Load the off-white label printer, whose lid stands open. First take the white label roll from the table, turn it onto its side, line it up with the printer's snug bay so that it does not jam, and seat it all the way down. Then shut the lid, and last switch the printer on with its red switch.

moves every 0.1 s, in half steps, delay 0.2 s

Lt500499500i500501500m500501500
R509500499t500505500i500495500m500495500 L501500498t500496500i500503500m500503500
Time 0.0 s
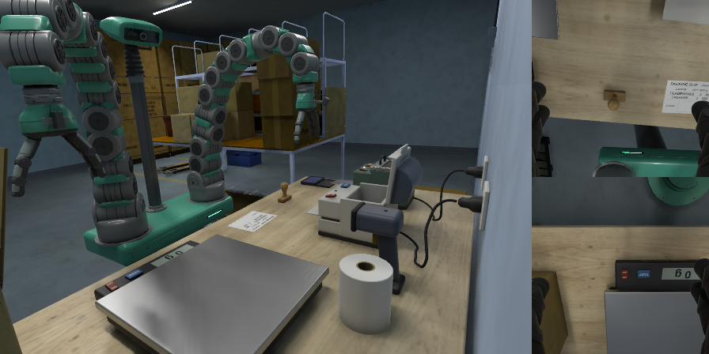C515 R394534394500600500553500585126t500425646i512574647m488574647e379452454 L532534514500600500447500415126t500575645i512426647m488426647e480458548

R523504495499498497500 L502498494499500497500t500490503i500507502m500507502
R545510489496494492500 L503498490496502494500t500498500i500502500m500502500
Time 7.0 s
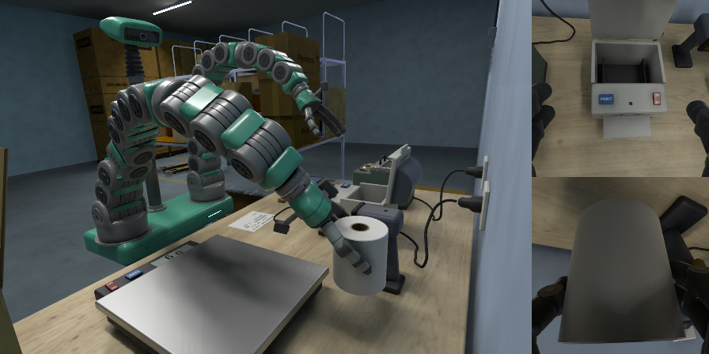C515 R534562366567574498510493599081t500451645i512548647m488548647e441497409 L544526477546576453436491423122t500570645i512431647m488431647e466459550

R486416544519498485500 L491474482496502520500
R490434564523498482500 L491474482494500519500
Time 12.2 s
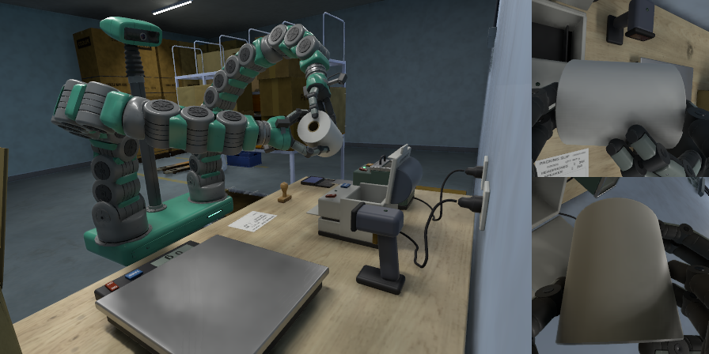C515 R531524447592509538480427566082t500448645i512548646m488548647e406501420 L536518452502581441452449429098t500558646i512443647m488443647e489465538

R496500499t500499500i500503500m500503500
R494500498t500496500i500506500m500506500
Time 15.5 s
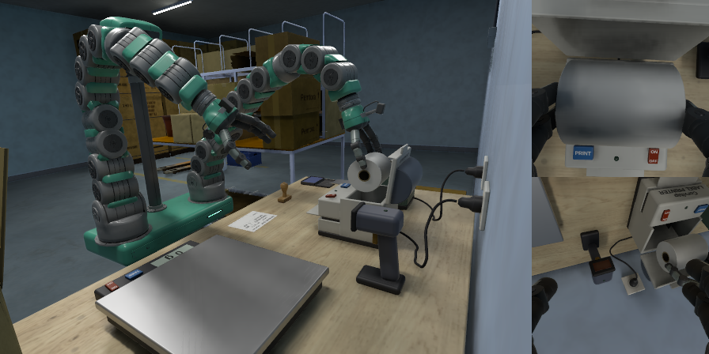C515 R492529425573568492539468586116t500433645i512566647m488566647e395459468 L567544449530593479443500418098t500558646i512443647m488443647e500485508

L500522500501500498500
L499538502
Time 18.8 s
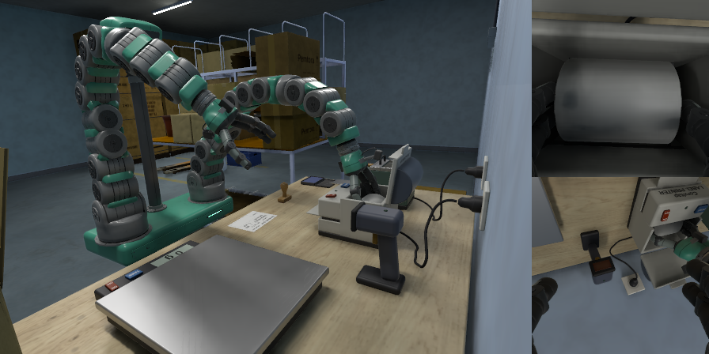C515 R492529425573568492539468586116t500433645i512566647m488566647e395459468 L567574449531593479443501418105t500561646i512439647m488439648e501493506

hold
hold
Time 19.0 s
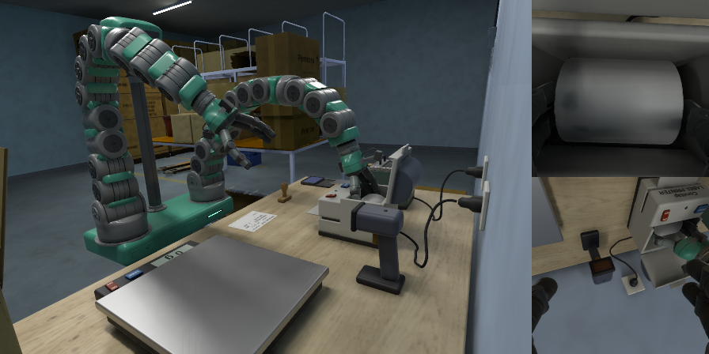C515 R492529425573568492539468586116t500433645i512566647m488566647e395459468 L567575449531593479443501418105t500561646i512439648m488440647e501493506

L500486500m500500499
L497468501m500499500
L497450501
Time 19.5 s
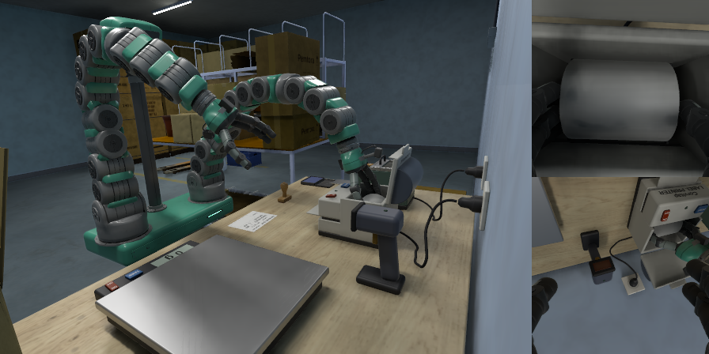C515 R492529425573568492539468586116t500433645i512566647m488566647e395459468 L567571449531593479443501418104t500561646i512440647m488440647e500492506

L496436501513534487500i500499500
L496446501516546482500i500499499
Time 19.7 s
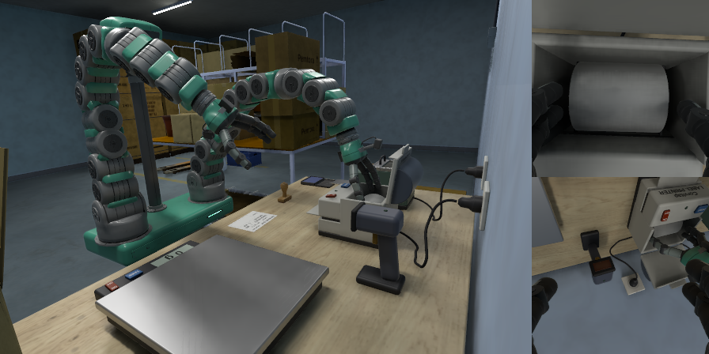C515 R492529425573568492539468586116t500433645i512566647m488566647e395459468 L566565449531592478442501418105t500561646i512441647m488439647e499489507

L498454499518554476500
L501460498519556475500
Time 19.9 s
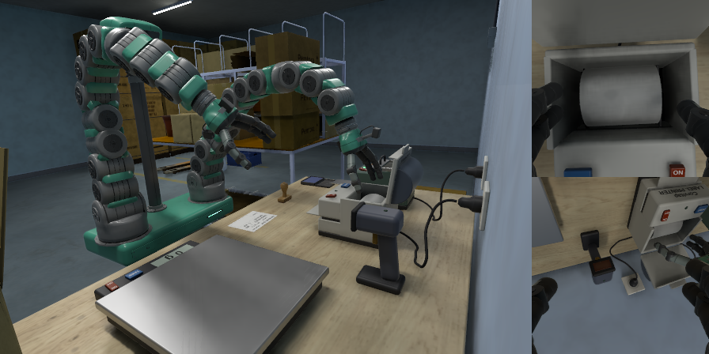C515 R492529425573568492539468586116t500433645i512566647m488566647e395459468 L566559450533592479436505424105t500562646i512441647m488439647e497486508

L501466498520556477500
L503468499520556477500
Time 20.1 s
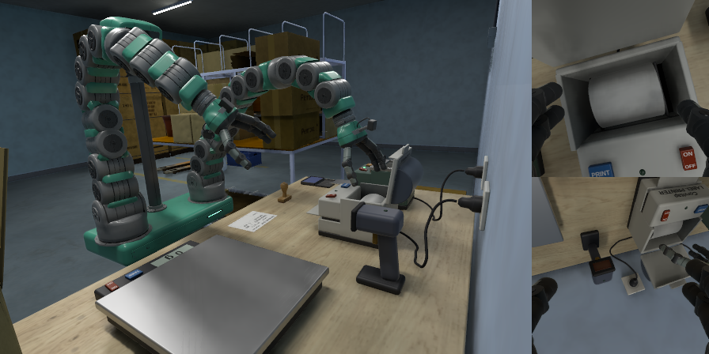C515 R492529425573568492539468586116t500433645i512566647m488566647e395459468 L566552450537590478420518442105t500562646i512440647m488440647e495483509

L506470496519556475500
L508470494519556475500
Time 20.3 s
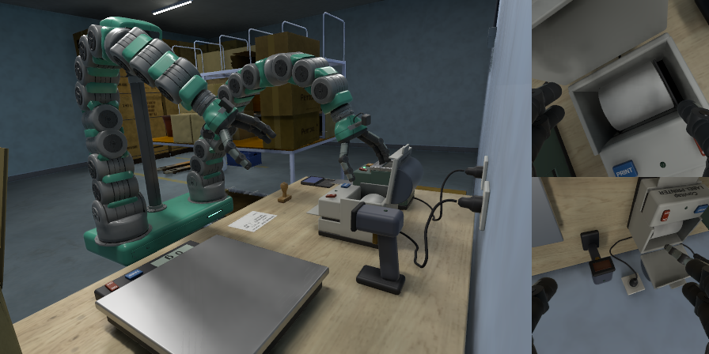C515 R492529425573568492539468586116t500433645i512566647m488566647e395459468 L566548449540589476412529462105t500562646i512440647m488440647e493481510

L511470493520556477500
L511474493520556477500
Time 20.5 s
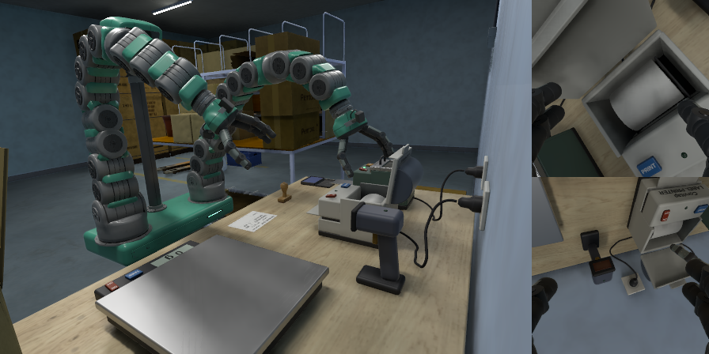C515 R492529425573568492539468586116t500433645i512566647m488566647e395459468 L567545449543586474410540484105t500562646i512440646m488440647e491480511

L511476491518556476500
L511478493518550478500
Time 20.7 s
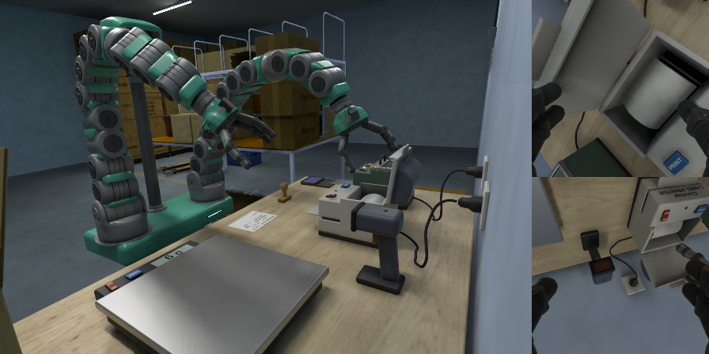C515 R492529425573568492539468586116t500433645i512566647m488566647e395459468 L568541448545585471413548506105t500562646i512440646m488440647e491479512

L511482493514542482500
L508488494509530486500
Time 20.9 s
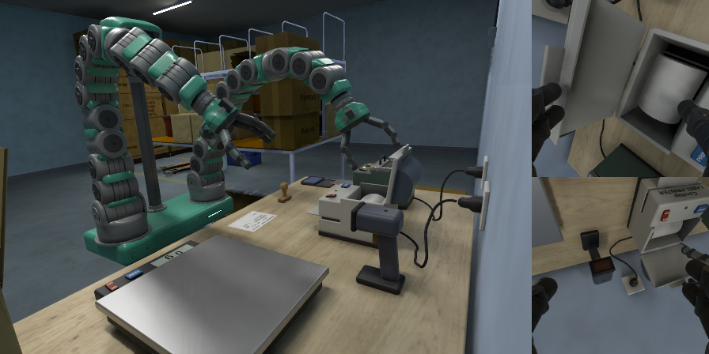C515 R492529425573568492539468586116t500433645i512566647m488566647e395459468 L569539447545583468418553523105t500562646i512440646m488440647e492478513

L506492496505518491500
L503496499503508497500
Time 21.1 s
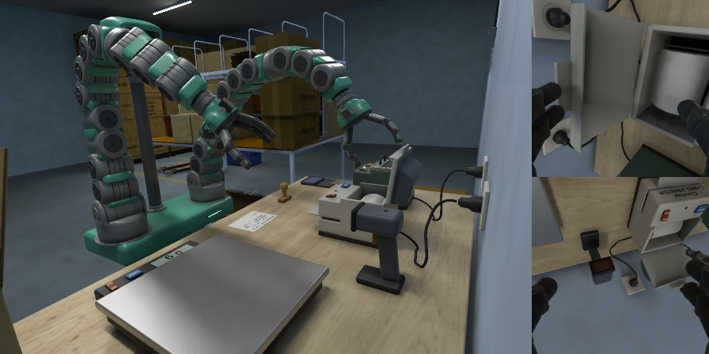C515 R492529425573568492539468586116t500433645i512566647m488566647e395459468 L570537446546582465431558544105t500562646i512440646m488440647e492478514

hold
hold
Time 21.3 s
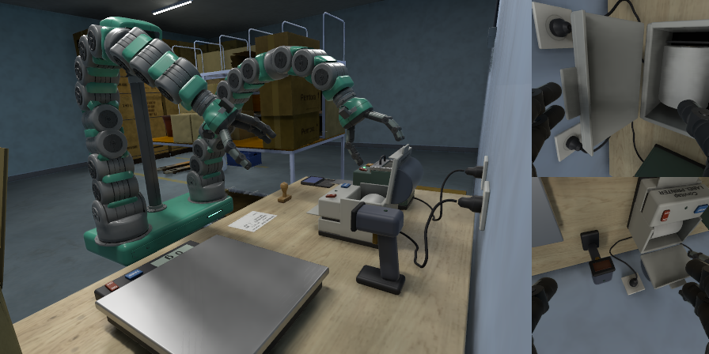C515 R492529425573568492539468586116t500433645i512566647m488566647e395459468 L571536446546581463436559550105t500562646i512440646m488440647e493477515

hold
L527500481t500494499i500506500m500504499
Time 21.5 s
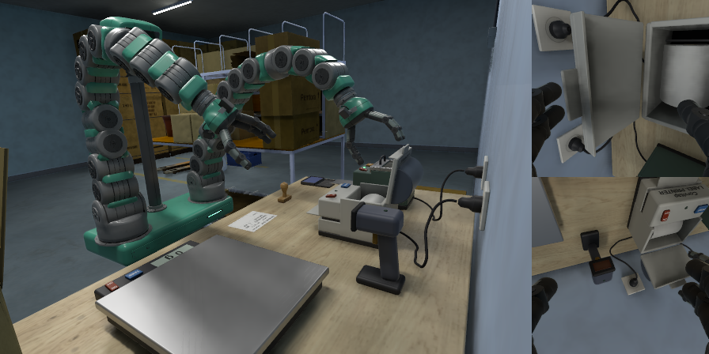C515 R492529425573568492539468586116t500433645i512566647m488566647e395459468 L571536446546581463437559551105t500562646i512440646m488440647e493478515

L550502464t500489499i500512500m500510499
L547512467t500489499i500512500m500511499
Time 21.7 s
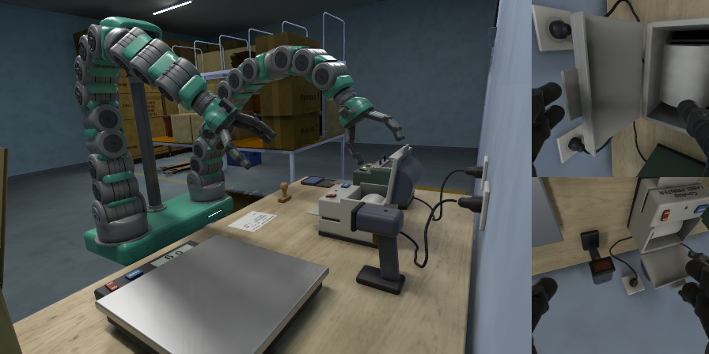C515 R492529425573568492539468586116t500433645i512566647m488566647e395459468 L571535445546581463437559551105t500562646i512440646m488440647e493478515

L530522478499502497500t500492500i500512500m500512500
L516530488t500495500i500512500m500513500
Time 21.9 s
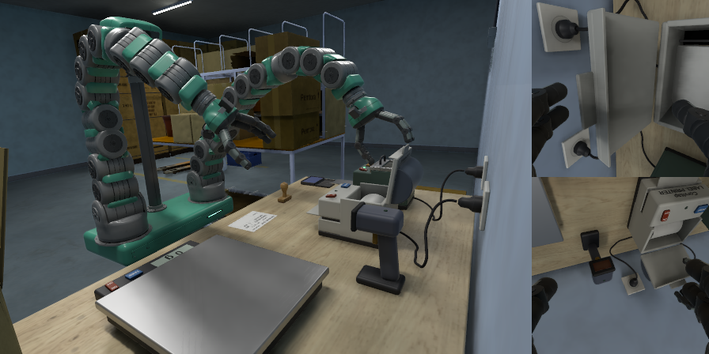C515 R492529425573568492540468586116t500433645i512566647m488566647e395459468 L577536441545581463437558551091t500554645i512447646m488446646e498482511

L506526496t500495500i500512500m500513500
L498512499499500497500t500494500i500512500m500512500
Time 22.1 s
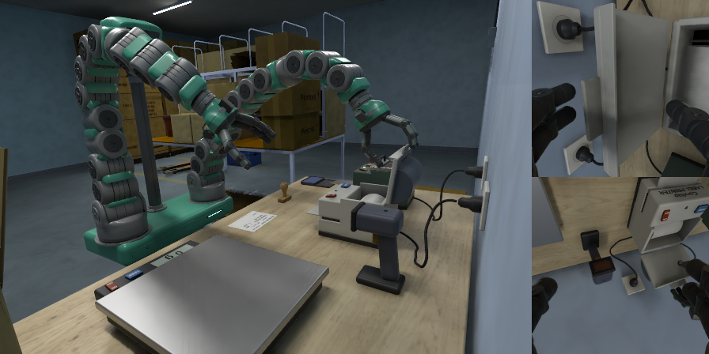C515 R492529425573568492540468586116t500433645i512566647m488566647e395459468 L580539439545581463437559551080t500550645i512454646m488453646e502486508

L492498506497500497500t500492500i500512500m500512500
L478494516496500494500t500491500i500512500m500512500
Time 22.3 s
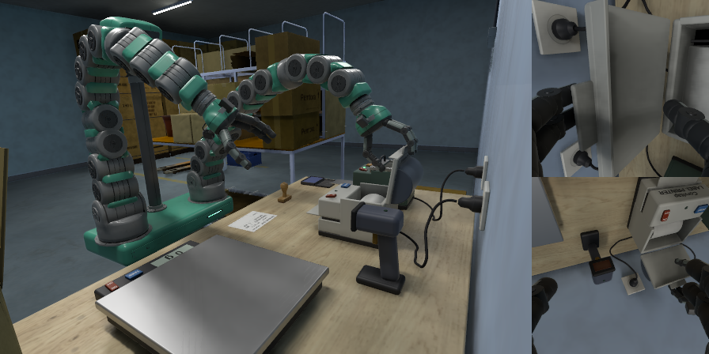C515 R492529425573568492539468586116t500433645i512566647m488566647e395459468 L580541439546581463438559551070t500547645i512461646m488461646e502487508

L465490522492500491500t500490500i500499500m500510500
L455492529489500488500t500488500m500505500
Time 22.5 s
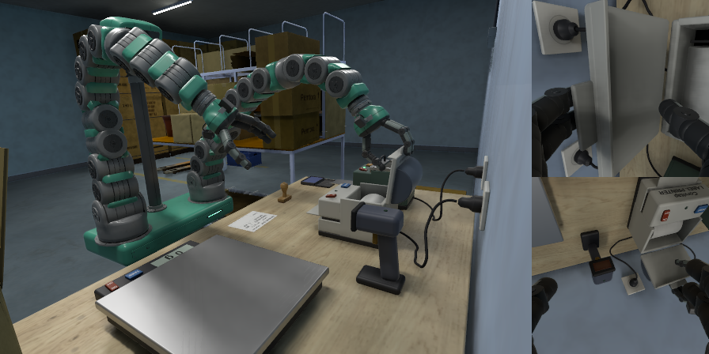C515 R492529425573568492539468586116t500433645i512566647m488566647e395459468 L580541439547580462438560551062t500544645i512466647m488466646e501486509

L452500533490500486500t500488500i500494500m500500501
L451506535490500486500t500499500i500503500m500501500
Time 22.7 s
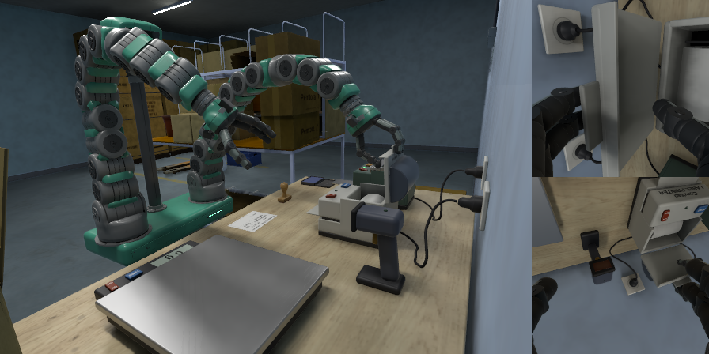C515 R492529425573568492539468586116t500433645i512566647m488566647e395459468 L575540442550576459441565548049t500537645i512469647m488473646e496481513

L449514534488500486500t500493498i500513498m500510498
L449524534490500491500t500482494i500523495m500520494
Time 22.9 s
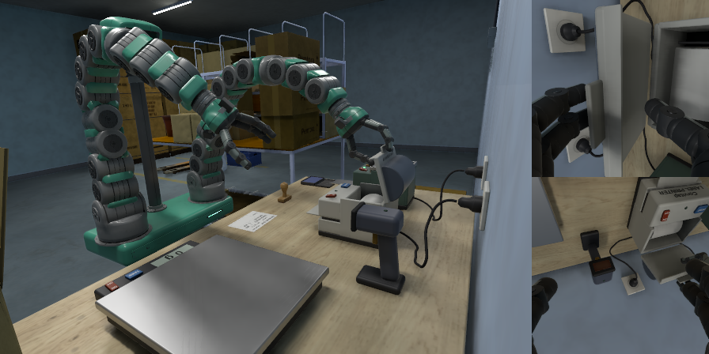C515 R492529425573568492539468586116t500433645i512566647m488566647e395459468 L570540446555571456445570545044t500530645i512465647m488473647e488477518

L450528532494500494500t500470488i500528492m500527491
L461540523t500475490i500522493m500519493
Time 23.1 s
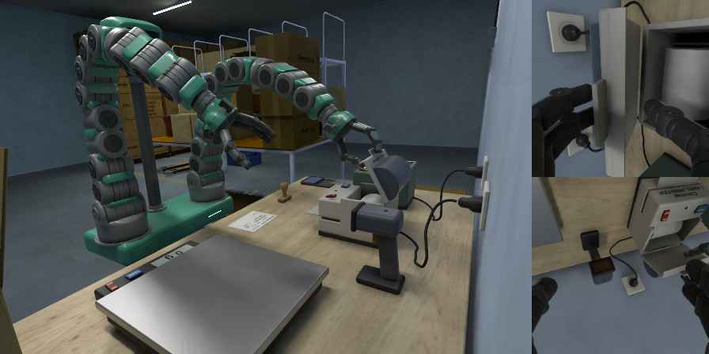C515 R492529425573568492539468586116t500433645i512566647m488566647e395459468 L564541449559566452449576542036t500528645i512473646m488477646e481475522

L471550518t500510505i500490504m500487504
L479552512t500519508i500483506m500481506
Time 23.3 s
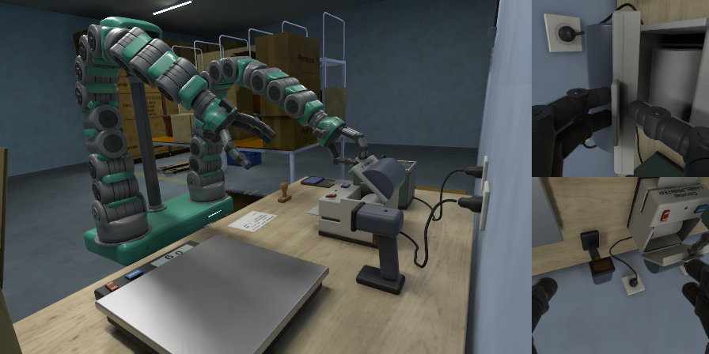C515 R492529425573568492539468586116t500433645i512566647m488566647e395459468 L559545453560564451451577540004t500511639i512489642m488491642e476474525

L487552508t500520508i500481506m500479506
L492540506503500503500t500508502i500493502m500493501
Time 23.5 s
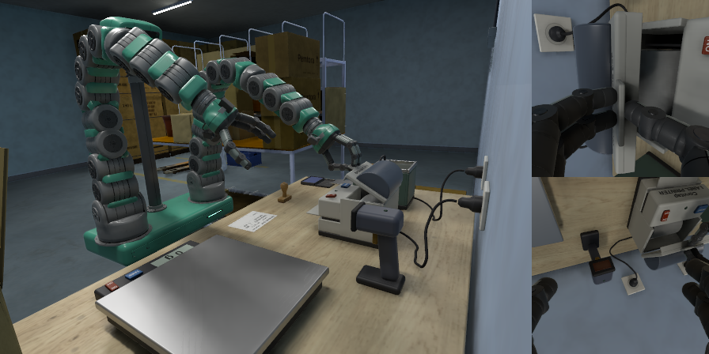C515 R492529425573568492539468586116t500433645i512566647m488566647e395459468 L556551455560564451451577540012t500515642i512486644m488486644e473475525

L494534506504500506500t500500499i500499500m500500499
L492522504507498511500t500497499i500502499m500503499
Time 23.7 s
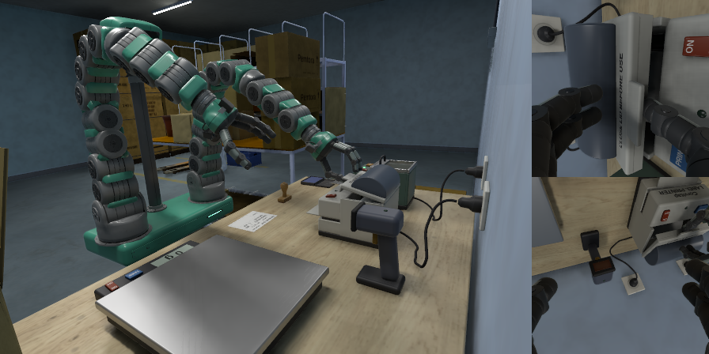C515 R492529425573568492539468586116t500433645i512566647m488566647e395459468 L555556456560564451450577540037t500528647i512474647m488474648e473477525

L490510505513498517500t500497499
L490504505518498523500
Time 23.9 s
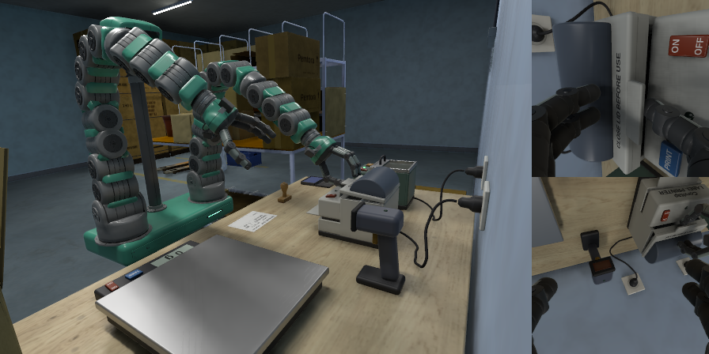C515 R492529425573568492539468586116t500433645i512566647m488566647e395459468 L554559456558566453448575542036t500527646i512474647m488475647e474478524

L490500505521498526500e529490495
L489502507522496528500
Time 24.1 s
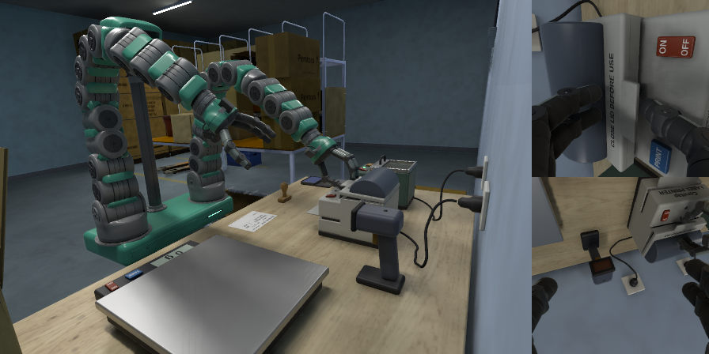C515 R492529425573568492539468586116t500433645i512566647m488566647e395459468 L553560457555571456444570544034t500526646i512475647m488475647e475478523

L491498508520496528500
L490502505520498528500
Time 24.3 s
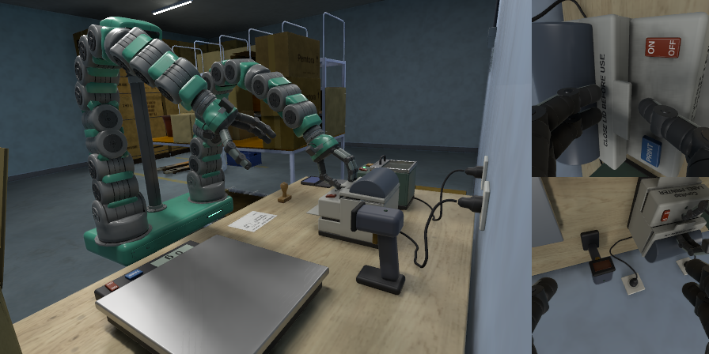C515 R492529425573568492540468586116t500433645i512566647m488566647e395459468 L552560457548579462438561549033t500525645i512476646m488476647e478476523

L490504505521498526500
L495502503517498520500
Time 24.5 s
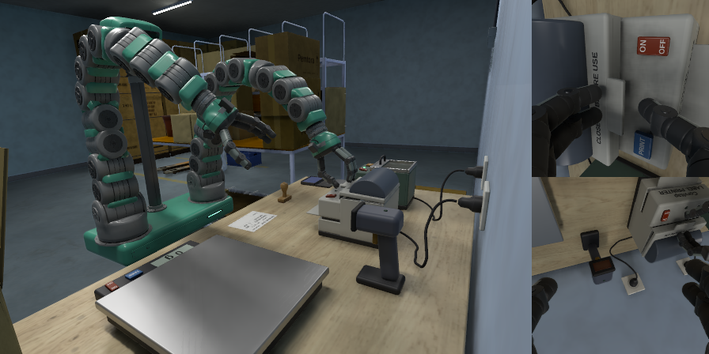C515 R492529425573568492539468586116t500433645i512566647m488566647e395459468 L550560459538588471430548553032t500525645i512476646m488476647e481476521

L497506501510498514500
L497512501506498508500
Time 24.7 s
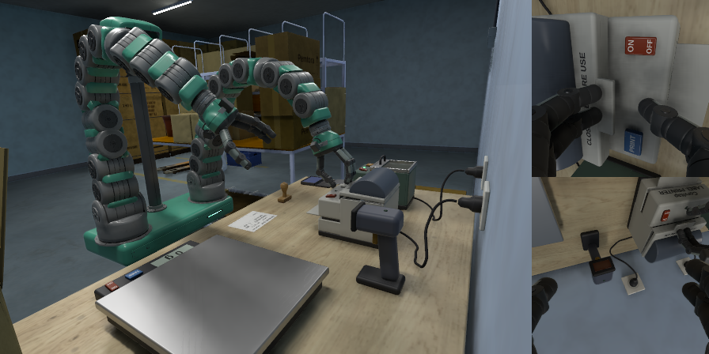C515 R492529425573568492540468586116t500433645i512566647m488566647e395459468 L549561459530593478426537556032t500525645i512476646m488476647e485477518

L500516500
L500518500i500501500m500503500
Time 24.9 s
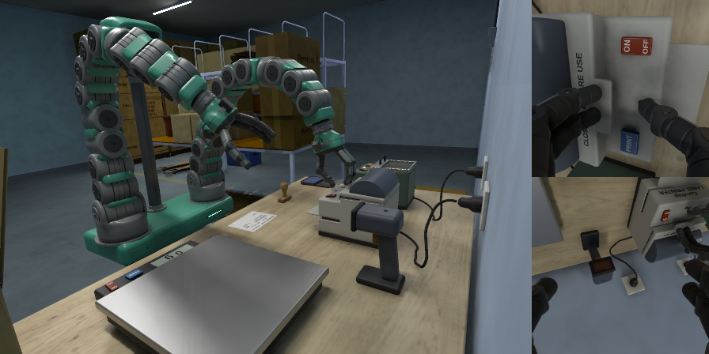C515 R492529425573568492540468586116t500433645i512566647m488566647e395459468 L549561459526595481424533556033t500525645i512475646m488474646e487478516

L500516500
L500516500
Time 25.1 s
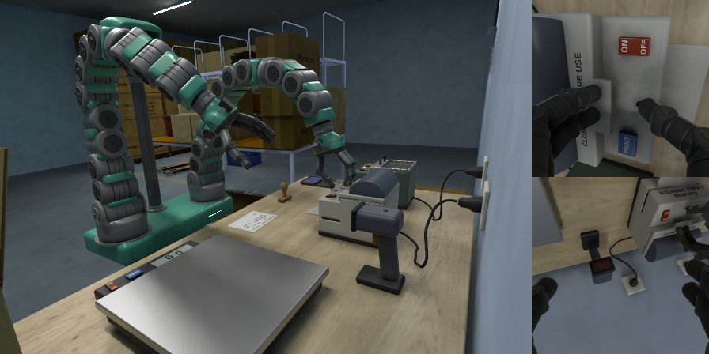C515 R492529425573568492539468586116t500433645i512566647m488566647e395459468 L549562460526595481424532556033t500525645i512475646m488474646e488478516

Li500501501m500504501
Li500502501
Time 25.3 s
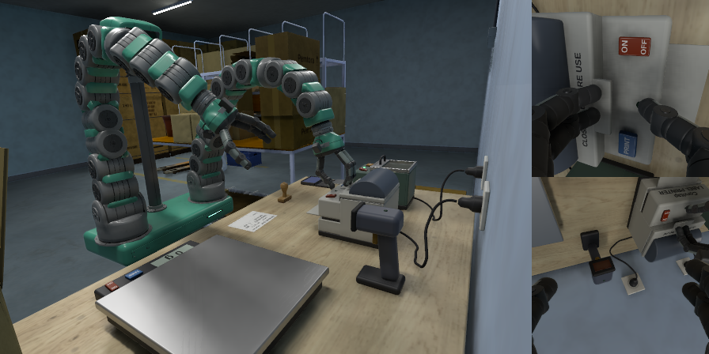C515 R492529425573568492539468586116t500433645i512566647m488566647e395459468 L549562459526594481424533556033t500525645i512475646m488474646e487478516

Lm500505501
Lt500503500i500499501m500502501
L497504501t500507500i500493501m500497501
L495490503i500492501m500496501
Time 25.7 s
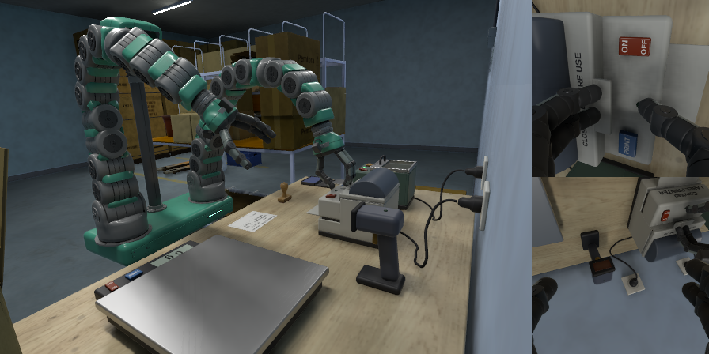C515 R492529425573568492539468586116t500433645i512566647m488566647e395459468 L549562459527594480424533556033t500525645i512476646m488474646e487478516

L482484492494500504500i500493500m500496500
L463482478484498505500i500498499
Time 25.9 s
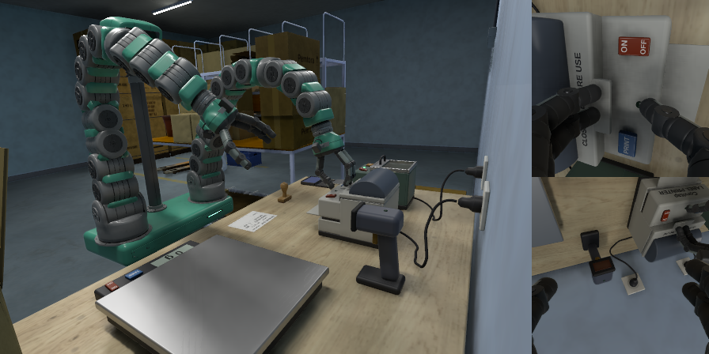C515 R492529425573568492539468586116t500433645i512566647m488566647e395459468 L548562460526595481424533556037t500528645i512474647m488473647e487478516

L452494468477496505500
L450510465475496507500
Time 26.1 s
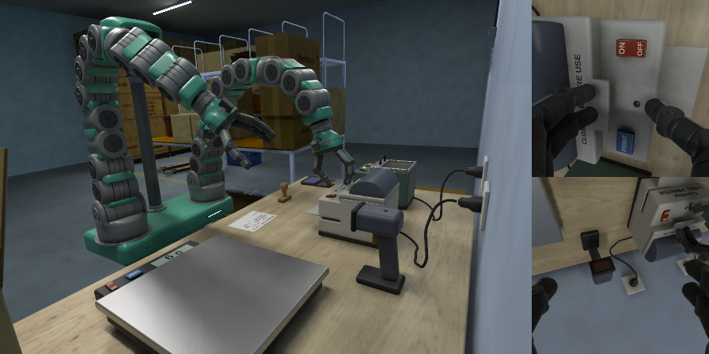C515 R492529425573568492539468586116t500433645i512566647m488566647e395459468 L547561460525595481423532556043t500531645i512470647m488472647e486477517

L457518469475498505500
L468524477482498503500
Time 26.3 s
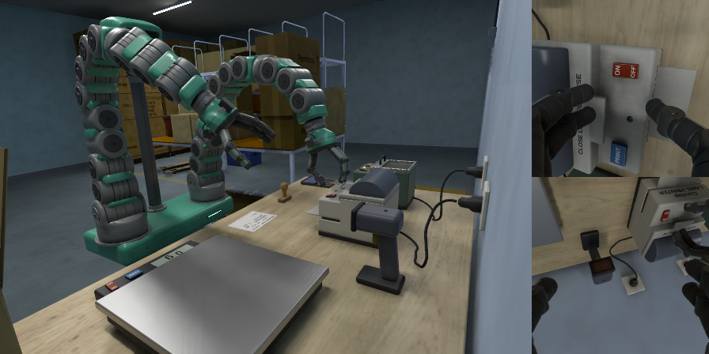C515 R492529425573568492539468586116t500433645i512566647m488566647e395459468 L541560455524593472422535551046t500532645i512469647m488470647e484475519

L483528486489500501500
L493530496
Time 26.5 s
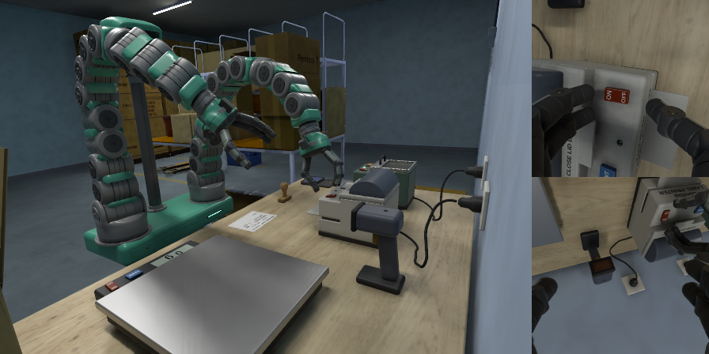C515 R492529425573568492539468586116t500433645i512566647m488566647e395459468 L536562452522590464421538547046t500532645i512469646m488469647e482475522

L500526500499500502500
L502518501
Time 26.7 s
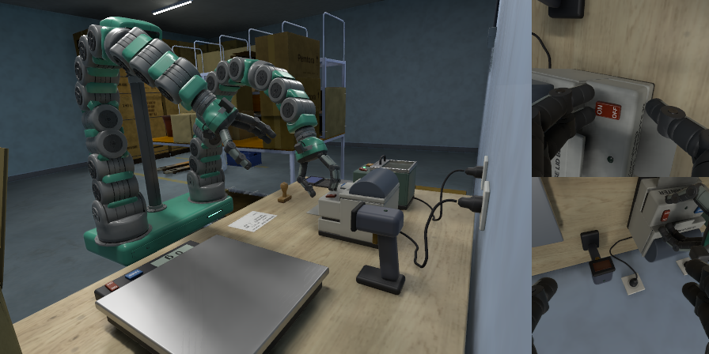C515 R492529425573568492539468586116t500433645i512566647m488566647e395459468 L534564450522589460420540545046t500532645i512469646m488469647e482476522

L500514500
L500516500
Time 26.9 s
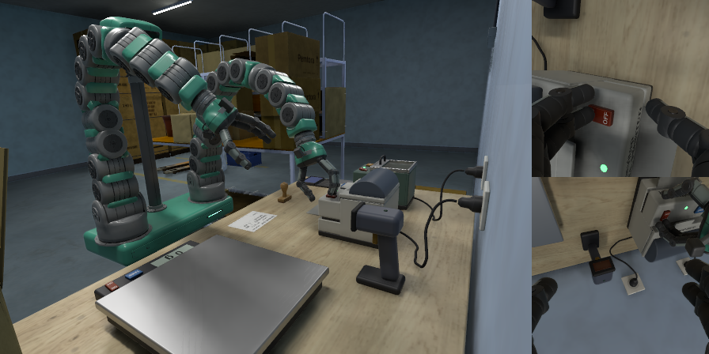C515 R492529425573568492539468586116t500433645i512566647m488566647e395459468 L534567450522589460420540545046t500532645i512469646m488468647e483478522

Lm500505499
hold
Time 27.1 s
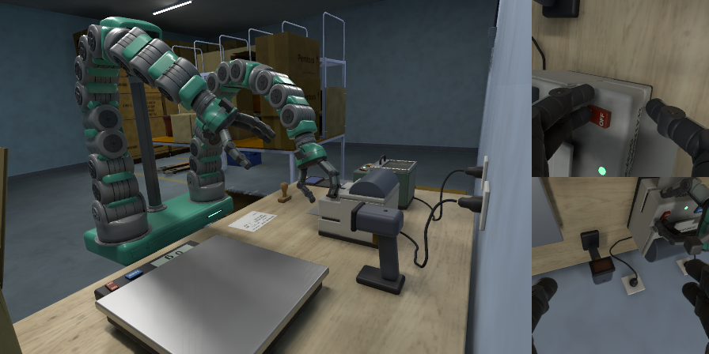C515 R492529425573568492539468586116t500433645i512566647m488566647e395459468 L534568450522589459420541545048t500532645i512469646m488465647e483478522

Lm500507500
hold
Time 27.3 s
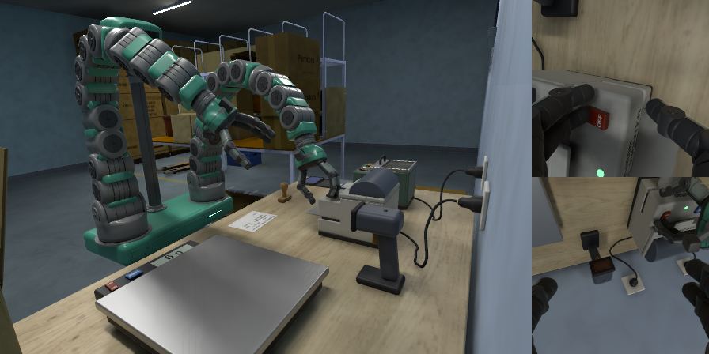C515 R492529425573568492539468586116t500433645i512566647m488566647e395459468 L534569450522589459420541545048t500532645i512469646m488465646e483478522

L499506502t500503500i500497500m500505500
L499496502t500509500i500491500m500499500
L496482505t500514500i500486500m500492500
L493456515502500501500t500517500i500483500m500485500
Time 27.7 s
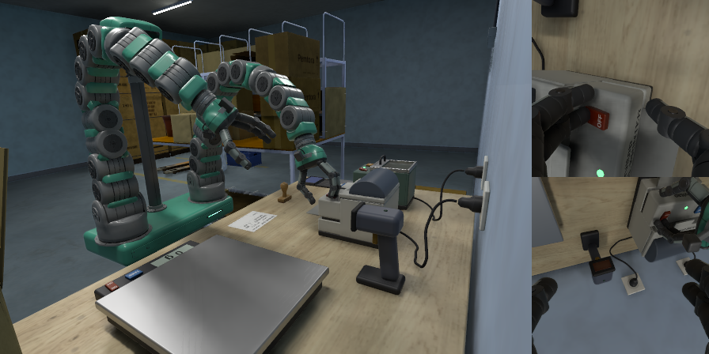C515 R492529425573568492539468586116t500433645i512566647m488566647e395459468 L534569450522589459421541545049t500532645i512469646m488465646e483478522

L491432529503500497500m500486500
L490430551507500492500
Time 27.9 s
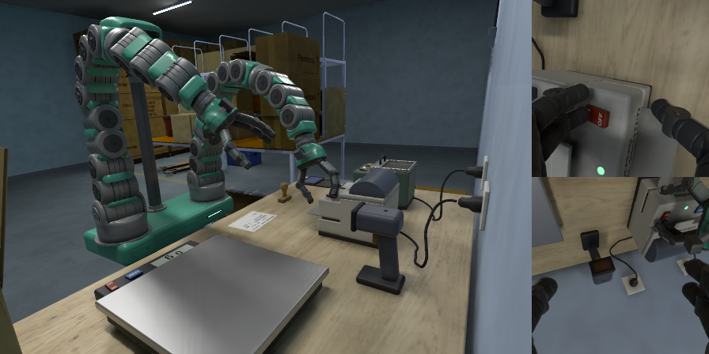C515 R492529425573568492539468586116t500433645i512566647m488566647e395459468 L534567450522589460420540545060t500539645i512462647m488463646e482477522

L491438573511500487500
L492444584511498485500m500499500
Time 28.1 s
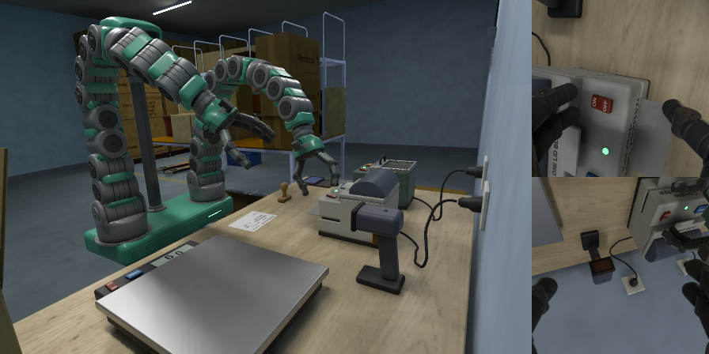C515 R492529425573568492539468586116t500433645i512566647m488566647e395459468 L533560453523589460421541545080t500549646i512452647m488453647e479473525

L491448585513498487500
L493454580513500487500
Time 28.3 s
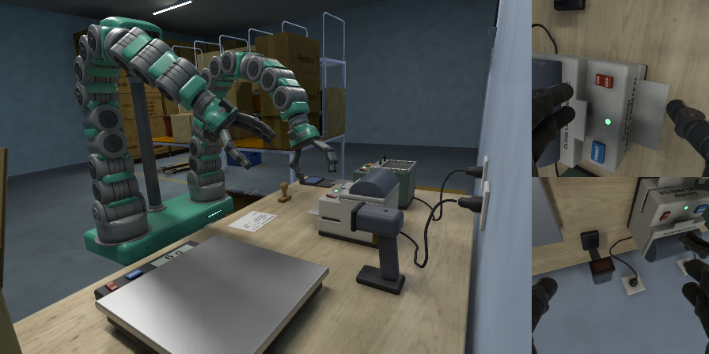C515 R492529425573568492539468586116t500433645i512566647m488566647e395459468 L532555459526589462422542546084t500551645i512450647m488450647e473468531

L495462568512500489500
L497470547509498492500
